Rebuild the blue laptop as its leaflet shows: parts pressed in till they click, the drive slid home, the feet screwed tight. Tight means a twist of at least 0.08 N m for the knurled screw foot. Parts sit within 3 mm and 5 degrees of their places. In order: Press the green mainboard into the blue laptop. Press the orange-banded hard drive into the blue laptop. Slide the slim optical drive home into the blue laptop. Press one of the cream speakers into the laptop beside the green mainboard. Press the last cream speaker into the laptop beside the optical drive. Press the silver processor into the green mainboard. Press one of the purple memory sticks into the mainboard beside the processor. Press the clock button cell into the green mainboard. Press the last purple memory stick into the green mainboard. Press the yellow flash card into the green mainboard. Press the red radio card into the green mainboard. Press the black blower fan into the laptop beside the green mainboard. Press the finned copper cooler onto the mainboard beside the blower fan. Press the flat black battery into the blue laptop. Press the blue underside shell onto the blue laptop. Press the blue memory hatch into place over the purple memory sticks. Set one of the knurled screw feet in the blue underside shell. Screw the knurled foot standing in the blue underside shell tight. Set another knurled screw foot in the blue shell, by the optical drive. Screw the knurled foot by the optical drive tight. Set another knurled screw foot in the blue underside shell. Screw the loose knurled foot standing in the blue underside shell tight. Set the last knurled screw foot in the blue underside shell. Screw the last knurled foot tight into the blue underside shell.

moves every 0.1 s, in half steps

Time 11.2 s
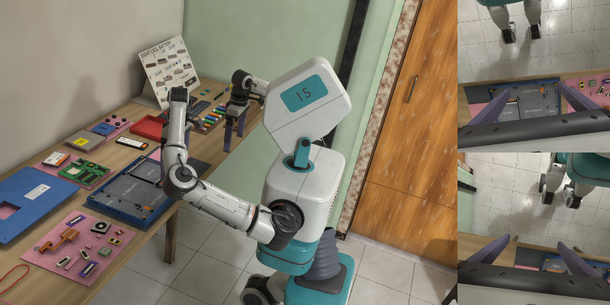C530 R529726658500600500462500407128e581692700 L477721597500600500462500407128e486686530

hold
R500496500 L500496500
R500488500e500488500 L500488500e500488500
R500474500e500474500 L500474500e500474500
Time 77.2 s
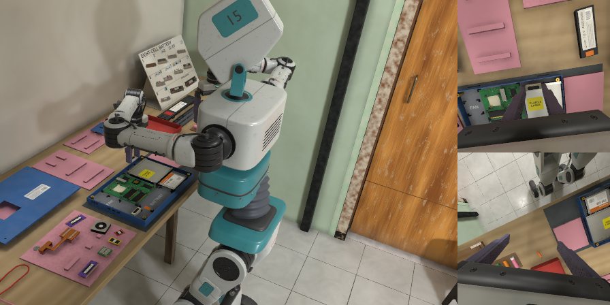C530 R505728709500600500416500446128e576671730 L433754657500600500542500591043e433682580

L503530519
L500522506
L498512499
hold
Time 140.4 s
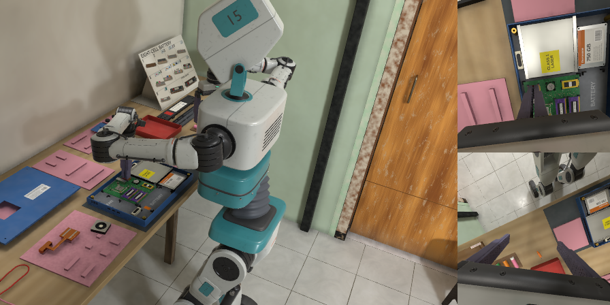C530 R505728709500600500416500446128e577670730 L429763638501600500591499459004e428685563

L499472496
L497450481500498500500
L495444457500496500540
L492460423500494500540
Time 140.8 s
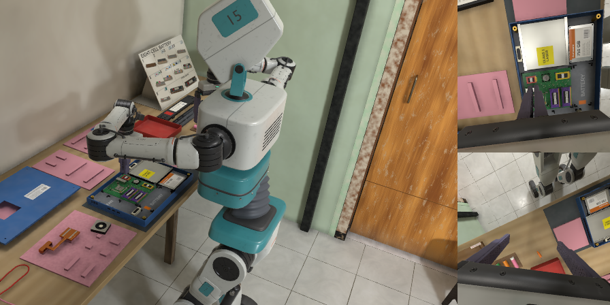C530 R505728709500600500416500446128e577670730 L428753631500600501592500461004e426680558

L490482394500492500540
L488494377501490498540
L487500374499488498540
L487502374499490498540
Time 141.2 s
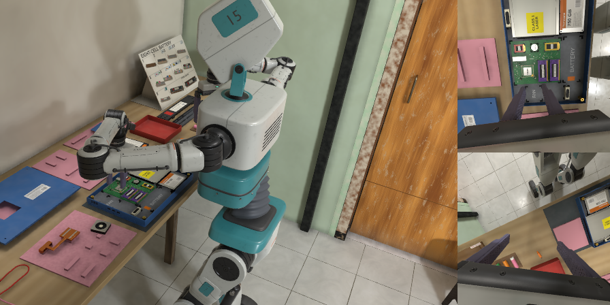C530 R505728709500600500416499446128e577670730 L425752605501600501595500468050e426679532

L487502374498490499520
L488500377498490499500e544484385
L489502383498490499500
L489506397498492499500
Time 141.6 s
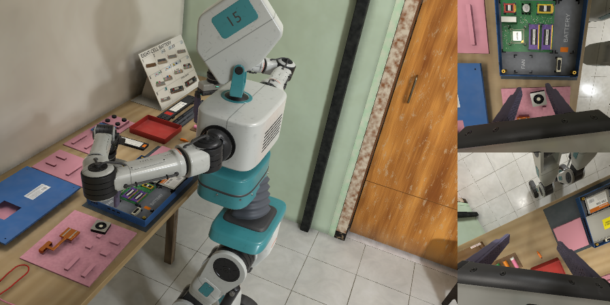C530 R505728709500600500416500446128e577671730 L423752578500600501597500475064e436676507

L490514414499494498500
L494526438499496498500
L496536462498496499500
L498534483
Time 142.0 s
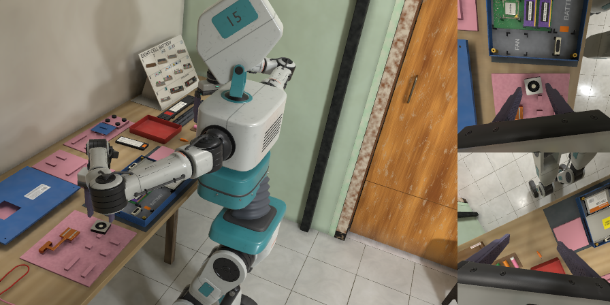C530 R505728709500600500416500446128e576671730 L422758567501600501598499478064e444677496

L499524496
L500512500
L500504500
hold
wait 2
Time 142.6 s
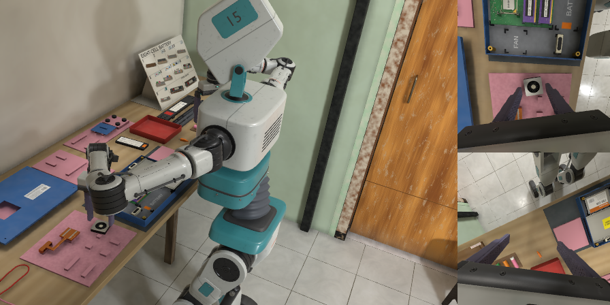C530 R505728709500600500416500446128e576671730 L421760566501600501598499478064e444678496

L500506500499498502500
L498512501497498503500
L498518501
L500522500
